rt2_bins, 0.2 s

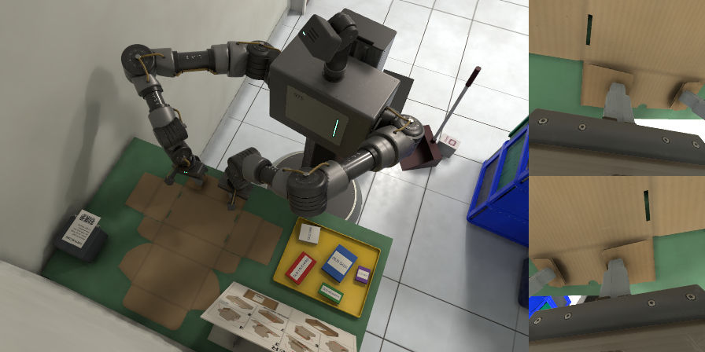R 449 -267 28, -4 20 -98, 19 -96 -20, 0. L 422 -135 28, 4 -20 -98, 19 -96 21, 0. Base. Camera 804 280 1310, -36 -26 -90, -57 82 -1

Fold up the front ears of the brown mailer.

0 136 126 153 122 127 128 254 135 132 152 134 128 128 255 128 128 128
